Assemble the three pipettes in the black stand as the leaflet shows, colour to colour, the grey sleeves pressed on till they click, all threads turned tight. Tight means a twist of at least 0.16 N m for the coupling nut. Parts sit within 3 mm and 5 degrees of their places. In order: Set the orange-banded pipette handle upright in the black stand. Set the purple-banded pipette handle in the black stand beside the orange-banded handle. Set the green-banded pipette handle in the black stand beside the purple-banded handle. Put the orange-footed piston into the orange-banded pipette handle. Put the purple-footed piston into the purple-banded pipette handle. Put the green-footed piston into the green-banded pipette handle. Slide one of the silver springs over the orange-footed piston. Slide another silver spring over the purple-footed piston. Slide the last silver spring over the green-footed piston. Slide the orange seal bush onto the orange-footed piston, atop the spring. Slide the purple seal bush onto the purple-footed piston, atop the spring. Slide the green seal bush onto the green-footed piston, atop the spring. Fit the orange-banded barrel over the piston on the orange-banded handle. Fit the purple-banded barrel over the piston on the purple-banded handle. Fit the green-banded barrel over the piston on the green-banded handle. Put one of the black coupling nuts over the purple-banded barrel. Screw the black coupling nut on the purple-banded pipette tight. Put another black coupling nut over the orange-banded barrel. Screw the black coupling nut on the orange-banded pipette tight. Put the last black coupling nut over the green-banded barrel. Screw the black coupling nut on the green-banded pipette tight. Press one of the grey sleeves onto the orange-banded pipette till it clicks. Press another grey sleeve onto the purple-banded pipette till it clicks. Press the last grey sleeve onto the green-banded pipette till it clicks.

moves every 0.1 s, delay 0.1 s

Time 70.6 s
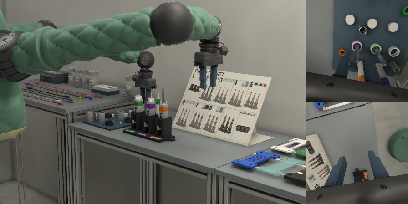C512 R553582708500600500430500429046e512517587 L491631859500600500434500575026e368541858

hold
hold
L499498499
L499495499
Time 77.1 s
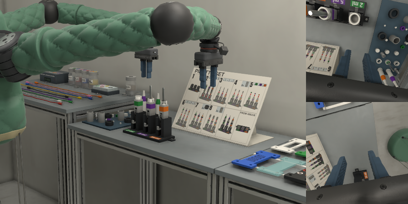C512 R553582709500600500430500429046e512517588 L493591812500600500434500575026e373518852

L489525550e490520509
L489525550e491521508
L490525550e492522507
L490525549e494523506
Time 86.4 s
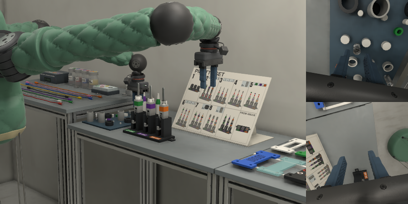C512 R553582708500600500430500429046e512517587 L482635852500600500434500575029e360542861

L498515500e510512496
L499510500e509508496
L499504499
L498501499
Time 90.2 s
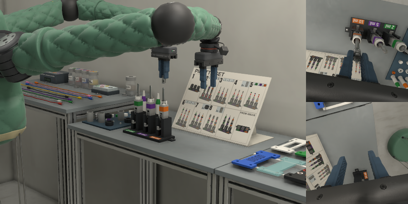C512 R553582708500600500430500429046e513516588 L512584768500600500434499575016e402513830

hold
hold
hold
L498504501
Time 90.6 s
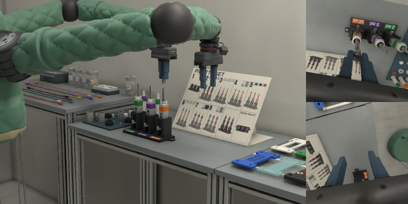C512 R553582708500600500430500429046e512517588 L512584768500600500434500575016e402513830

L498511502
L498518502
L498522501
L499526500e509517496
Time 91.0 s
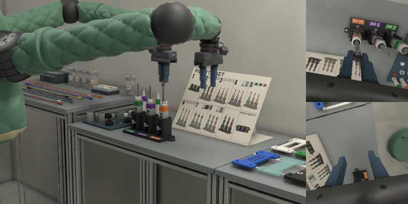C512 R553582708500600500430500429046e512517588 L512589768500600500434500575016e403516831

L499530499
L498526499
L498521499
L498514500
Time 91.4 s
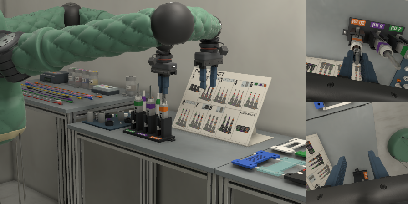C512 R553582708500600500430500429046e512517588 L512602768500600500434500575016e404522831

L498512500500500499512
L498505501
hold
hold
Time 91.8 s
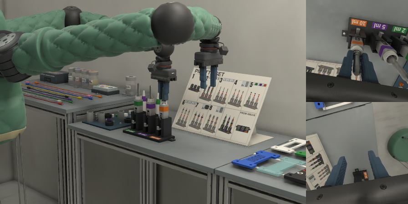C512 R553582708500600500430500429046e512517588 L512606768500600500434500575027e404525831

hold
hold
L499491500
L499482500e505495494
L498468500e503488494
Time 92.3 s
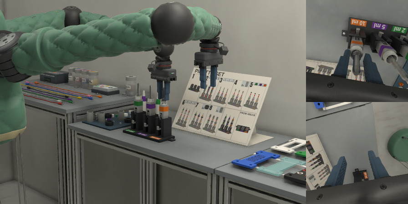C512 R553582708500600500430500429046e512517588 L512604768500600500434500575028e404522831

L497456500e501484495
L492450505e496482499
L485452513e489482505
L474466525e479489515
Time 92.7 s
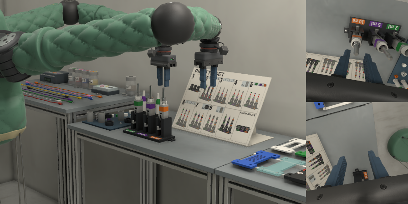C512 R553582708500600501430500429046e512516588 L511589769501600500434500575028e401515832

L465483534e471497523
L460500539e467505527
L459509539e466509527
L459513538500500501500e466512526
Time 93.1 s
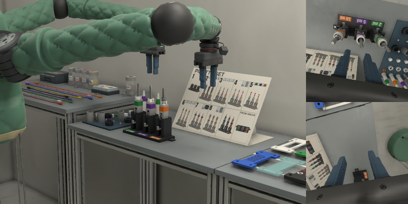C512 R552582709500600500430500429046e513517588 L499581781501600500434500575028e387510842

L460512537e465511524
L460512538e463511523
L460512538e462513522
L459512539e461514521
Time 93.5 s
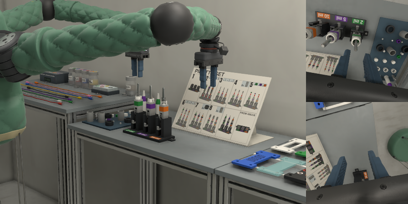C512 R553582708500600500430500429046e512517587 L482587797500600500434500575028e369513853

L459512538e462513518
L460512537e461512516
L460513538e459513515
L460512539e460513513
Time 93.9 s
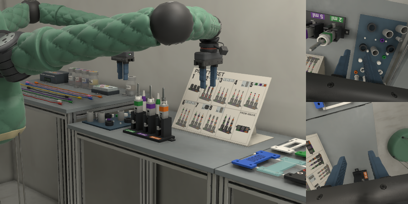C512 R552582709500600500430500429046e512517588 L465592813500600500434500575028e349517861

L459512538e458514512
L460512537e461513509
L460514537e460514508
L462519536e464515506
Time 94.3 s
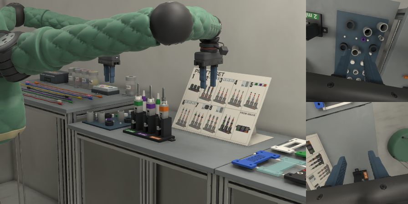C512 R552582708500600500430500429046e512517587 L446599831500600500434500575028e323523867

L466527533
L473538525
L481546518
L489550509e504521502
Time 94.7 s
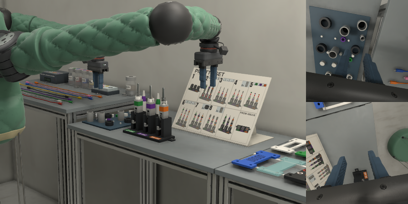C512 R552582708500600500430500429046e512517587 L433612843500600500434500575028e311532869

L496546503
L499534500
L499520500
L498508500
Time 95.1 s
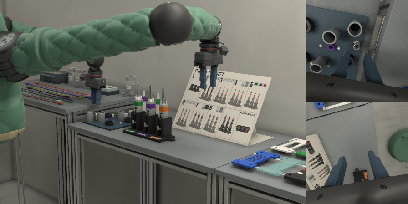C512 R553582709500600500430500429046e512517588 L432629845500600500434500575028e313537869

L498501500
hold
hold
hold
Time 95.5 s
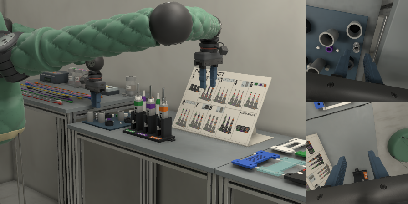C512 R553582708500600500430500429046e512517588 L432631845500600500434500575028e313538869

hold
L499499500
L499499500
hold
L499499500
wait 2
L498503499
L498508498
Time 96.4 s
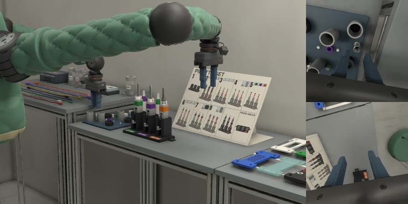C512 R553582708500600500430500429046e512517588 L432632845500600500434500575028e313538869

L498514499
L498517500e511508500
L498515500e510506500
L498510499
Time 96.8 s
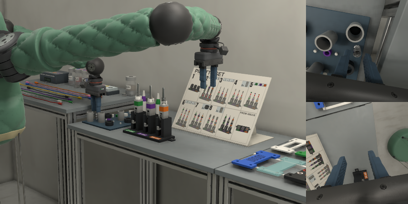C512 R553582708500600500430500429046e512517588 L432638845500600500434500575028e315540870

L498505499
L499501500
hold
L499499500500500500471
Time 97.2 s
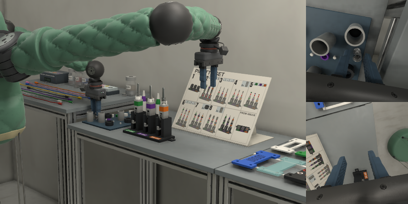C512 R553582708500600500430500429046e512517587 L432640844500600500434500575028e315541870

hold
hold
hold
L498495500
